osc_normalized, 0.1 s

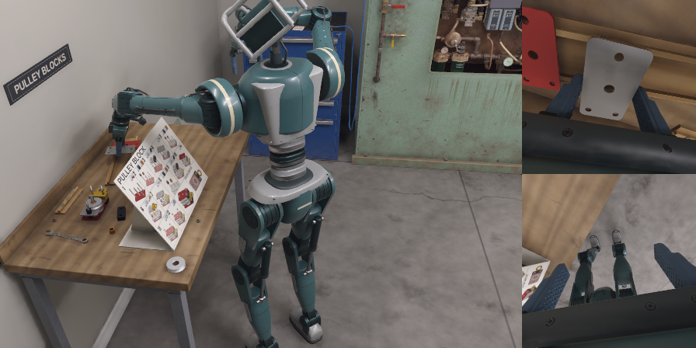R 397 -128 349, 0 0 -100, 0 -100 0, 110. L 607 384 64, 11 18 -98, -85 53 0, 64. Base. Camera -1119 850 1042, 69 -46 -56, -58 -81 -4

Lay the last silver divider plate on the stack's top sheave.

[0.000, 0.000, 0.000, 0.000, 0.000, 0.000, -1.00, -0.076, 0.079, 0.088, 0.003, 0.000, -0.138, 0.00, 0.000, 0.000, 0.000]
